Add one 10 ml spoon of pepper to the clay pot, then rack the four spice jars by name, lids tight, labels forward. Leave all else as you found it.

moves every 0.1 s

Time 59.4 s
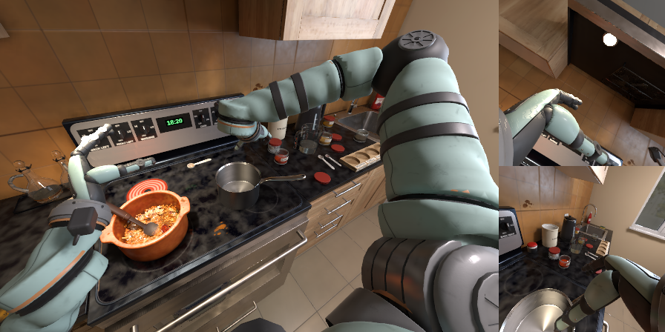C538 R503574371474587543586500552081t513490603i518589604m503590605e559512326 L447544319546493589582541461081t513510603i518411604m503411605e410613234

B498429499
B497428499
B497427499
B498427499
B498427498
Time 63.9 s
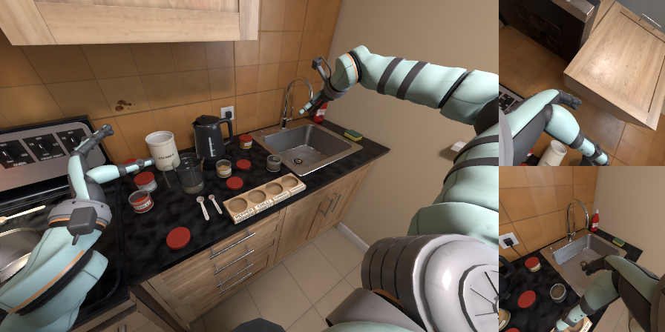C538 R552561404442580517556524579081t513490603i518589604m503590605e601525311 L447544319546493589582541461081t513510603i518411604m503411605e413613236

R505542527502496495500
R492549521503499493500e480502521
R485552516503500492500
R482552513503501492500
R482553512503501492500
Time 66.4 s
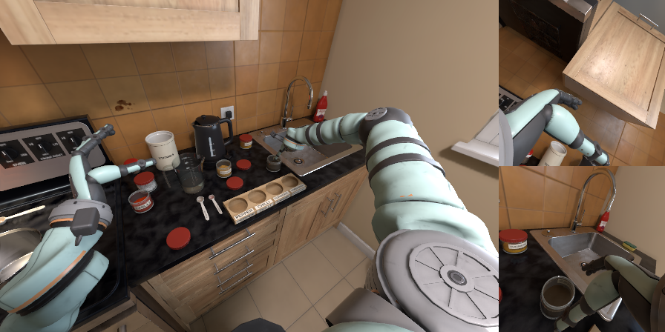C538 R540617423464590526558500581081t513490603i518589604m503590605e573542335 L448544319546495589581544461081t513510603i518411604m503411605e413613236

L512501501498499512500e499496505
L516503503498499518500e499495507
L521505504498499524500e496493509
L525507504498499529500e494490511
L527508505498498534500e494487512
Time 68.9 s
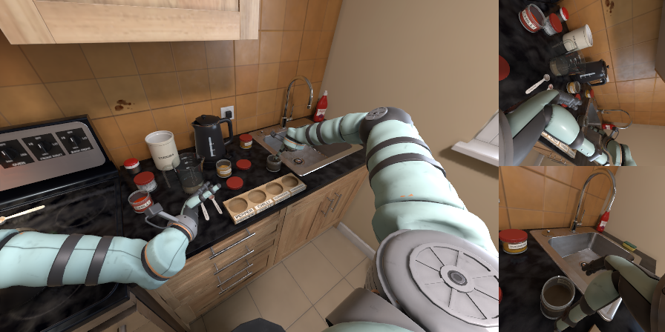C538 R540617423464590526558500581081t513490603i518589604m503590605e573542335 L477586336568475569549445432081t513510603i518411604m503411605e402551265

L480509507510501549500e501476500
L480507506509501544500e502480500
Re495498502 L480505505508501539500e503482500
L481503505506500533500e502483499
L483501504505500528500e502487499
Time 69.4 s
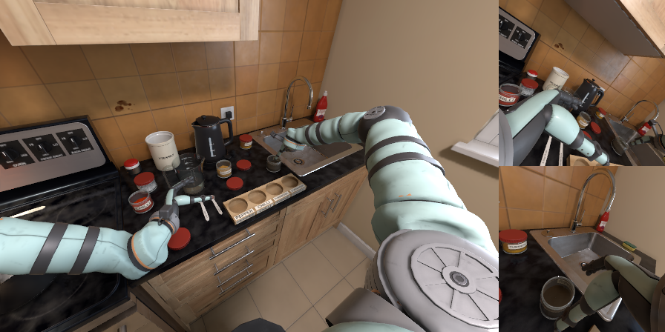C538 R540618423464590526558500581081t513490603i518589604m503590605e572541335 L466592340571520568569502427081t513510603i518411604m503411605e403541265

R499498498 L486501503504500522500e502491500
L490500502502500515500e501493500
L493500500501500509500
L497497499501500504500
hold
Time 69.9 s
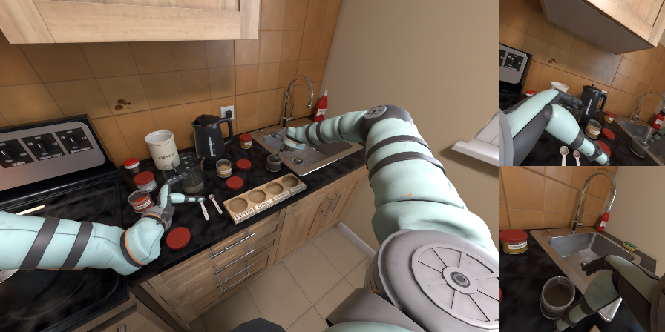C538 R540617423464590526558500581081t513490603i518589604m503590605e572541335 L462592341565533568566519427081t513510603i518411604m503411605e403536264

L500499498
hold
hold
hold
L500498498
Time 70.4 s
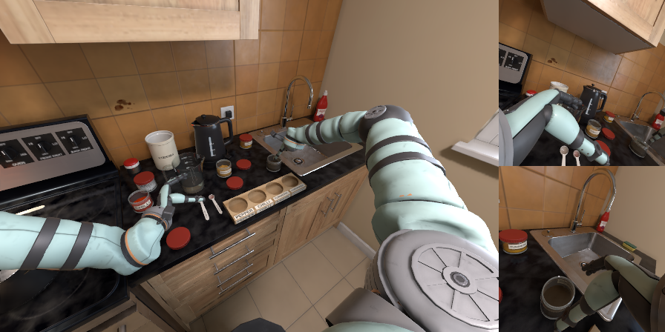C538 R540617423464590526558500581081t513490603i518589604m503590605e572541335 L462593341565533568566519427081t513510603i518411604m503411605e403536264

L500497497
L499497497
hold
hold
R499499499
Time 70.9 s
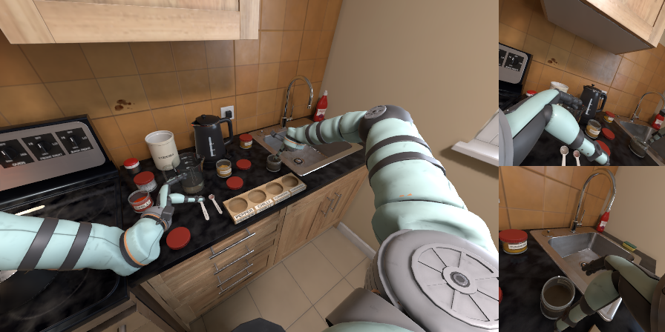C538 R540617423464590526558500581081t513490603i518589604m503590605e572541335 L462592340565533568566519427081t513510603i518411604m503411605e403536264

R499506504
R497514508
R494520510
R492524510
R491522508
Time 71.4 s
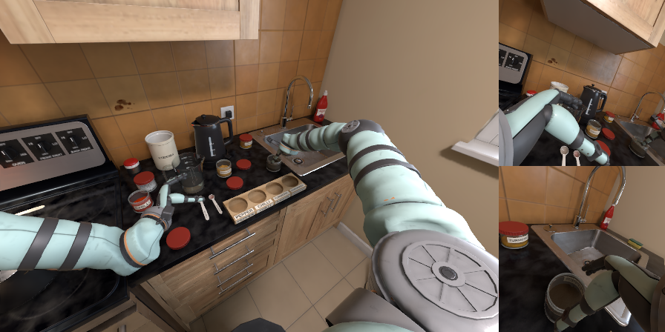C538 R537628428464590525558500581081t513490603i518589604m503590605e565550338 L462592340565533568566519428081t513510603i518411604m503411605e403536264

R492518505
R494512502
R496507500
hold
R499499498
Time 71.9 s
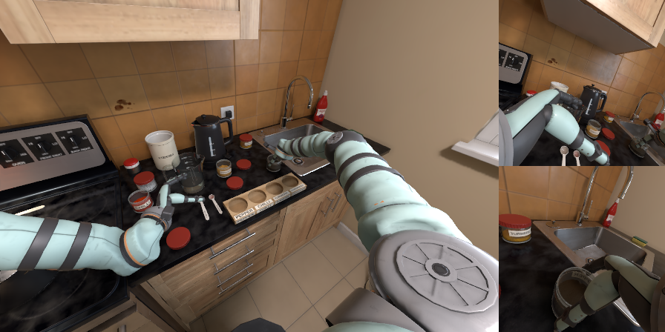C538 R535634430464590526558500581081t513490603i518589604m503590605e560557339 L462592340565533568566519428081t513510603i518411604m503411605e403536264

hold
hold
hold
hold
R500497497
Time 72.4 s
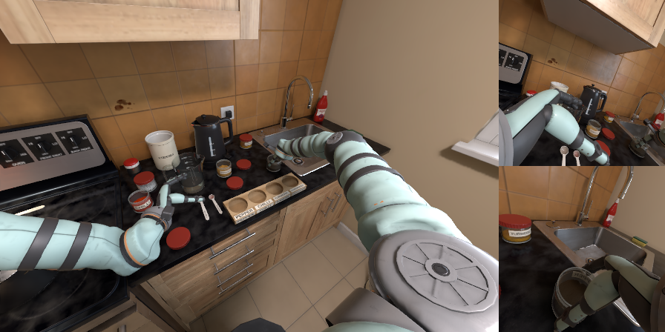C538 R535634430464590526558500581081t513490603i518589604m503590605e559557339 L462592340565533568566519427081t513510603i518411604m503411605e403536264

R500496497
hold
hold
hold
Rt500505501i500495501m500495500
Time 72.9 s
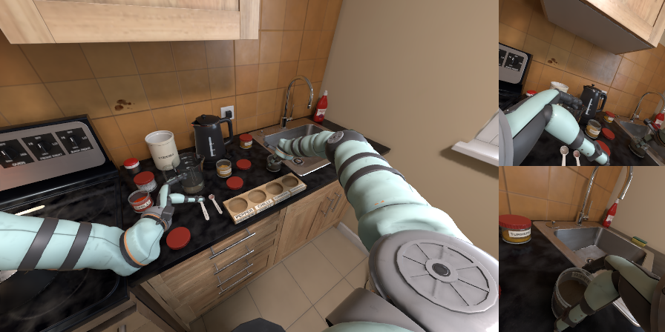C538 R535633430464590526558500581081t513490603i518589604m503590605e560557339 L462592340565533568566519427081t513510603i518411604m503411605e403536264

hold
Ri500495501m500495500
Rt500506500i500495500m500495500
Rt500506500i500495500m500495500
Rt500505500i500496500m500495500
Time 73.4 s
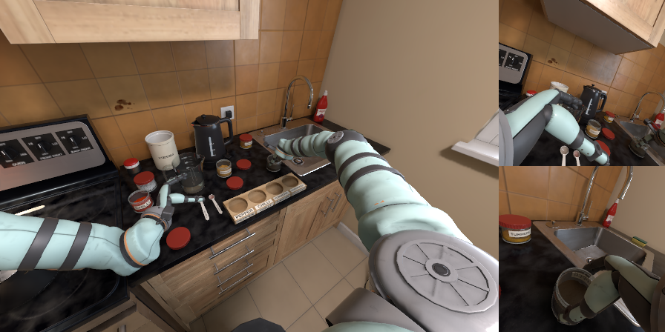C538 R535633430464590526558500581069t513499604i518580605m504581605e560557339 L462592340565533568566519427081t513510603i518411604m503411605e403536264

Rt500505500i500496500m500495500
Rt500501500i500501500m500495500
Rt500502500i500499500m500499500
Rt500513501i500492501m500497500
Rt501526499i500484501m500493500
